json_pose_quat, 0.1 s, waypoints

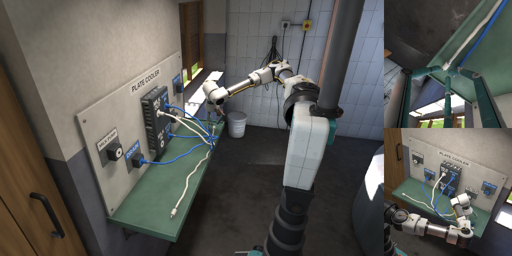R 497 -529 56, 9 -38 -92, 96 27 -2, 21, tips 0 -28 200, 6 3 199, -14 7 200. Base. Camera 99 709 782, 35 -79 -50, -92 -38 -4
{"arm": {"position": [0.497, -0.529, 0.056], "rotation": [0.154, 0.590, 0.782, -0.129], "gripper": 0.021, "thumb": [0.000, -0.028, 0.200], "index": [0.006, 0.003, 0.199], "middle": [-0.014, 0.007, 0.200]}, "base": [0.000, 0.000, 0.000]}

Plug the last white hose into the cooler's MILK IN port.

{"arm": {"position": [0.502, -0.527, 0.036], "rotation": [0.152, 0.600, 0.774, -0.131], "thumb": [0.000, -0.029, 0.200], "index": [0.006, 0.004, 0.200]}}
